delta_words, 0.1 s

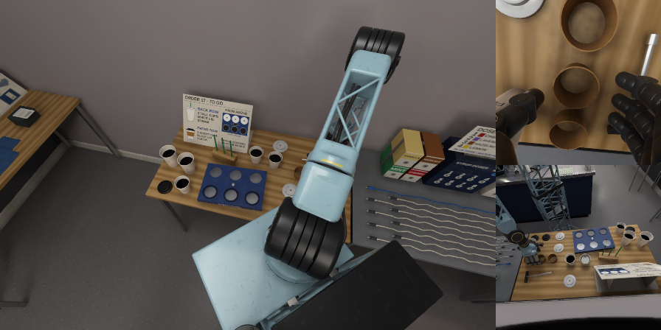R 396 1081 648, 1 100 2, 14 -2 99, 88, tips 0 -57 176, 30 55 178, 0 55 178, -30 55 178. Base. Camera 1176, 0 84 54, 100 0 0

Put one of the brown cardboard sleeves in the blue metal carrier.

R right 6 down 5 near 2 cw 7 open 1t500500500i500501500m500501500r500501500 B500500500
